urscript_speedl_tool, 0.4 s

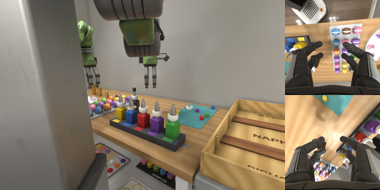R 35 131 718, -1 100 0, -6 0 -100, 39, tips 18 -28 147, 18 28 147, -18 28 147, -18 -28 147. L -274 124 744, 0 100 0, -70 0 72, 52, tips 19 34 146, 18 -34 146, -18 -34 146, -18 34 146. Base. Camera 1170, -1 25 97, 100 4 0

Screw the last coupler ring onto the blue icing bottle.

speedl(in_tool([0.236, -0.135, 0.030, 0.00, 0.01, -0.50]), a=5) # right
rq_move(176) # right
set_thumb([0.000, 0.000, 0.000]) # right
set_index([0.000, 0.000, 0.000]) # right
set_middle([0.000, 0.000, 0.000]) # right
set_ring([0.000, 0.000, 0.000]) # right
speedl(in_tool([0.000, -0.001, 0.000, 0.00, 0.00, 0.00]), a=5) # left
rq_move(147) # left
set_thumb([0.000, 0.000, 0.000]) # left
set_index([0.000, 0.000, 0.000]) # left
set_middle([0.000, 0.000, 0.000]) # left
set_ring([0.000, 0.000, 0.000]) # left
set_base([0.000, 0.000, 0.000])
